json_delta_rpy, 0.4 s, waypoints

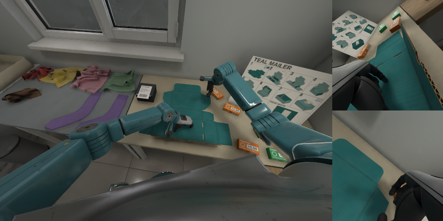R 540 -376 100, -16 9 -98, 86 -47 -19, 28, tips 16 17 107, 17 76 108, 6 44 75. L 375 -177 16, 0 -1 -100, -3 100 -1, 59, tips 15 5 124, 15 -94 125, 6 -44 73. Base. Head -13 56. Camera 121 -15 617, 55 -12 -82, -22 -98 0

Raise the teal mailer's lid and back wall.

{"right": {"position": {"x": 7.7, "y": -20.3, "z": 1.8}, "rotation": {"roll": 3.6, "pitch": -2.5, "yaw": -1.6}, "grip": 0.49, "thumb": {"thumb_x": -1.4, "thumb_y": -12.5, "thumb_z": 16.9}, "index": {"index_x": -1.3, "index_y": 14.7, "index_z": 17.9}, "middle": {"middle_x": 0.0, "middle_y": 0.0, "middle_z": 0.1}}, "left": {"position": {"x": 0.2, "y": 5.4, "z": -15.8}, "rotation": {"roll": 0.6, "pitch": 0.0, "yaw": 0.2}, "grip": 0.45, "thumb": {"thumb_x": 0.4, "thumb_y": -4.8, "thumb_z": 0.9}, "index": {"index_x": 0.1, "index_y": 1.1, "index_z": 0.5}, "middle": {"middle_x": 0.0, "middle_y": 0.0, "middle_z": -0.3}}, "base": {"forward": -0.1, "left": 0.0, "turn_left": 0.0}}
